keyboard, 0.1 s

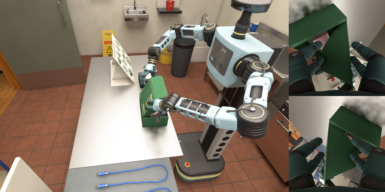R 40 683 895, -18 76 -63, 85 44 30, 58, tips 19 -37 131, 19 37 131, -19 38 131, -19 -37 131. L 69 684 665, -32 76 57, -89 -44 9, 59, tips 18 38 131, 19 -38 132, -19 -37 130, -19 38 132. Base. Camera 834, 2 66 75, 100 -2 0

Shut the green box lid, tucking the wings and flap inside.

L> s1 x1
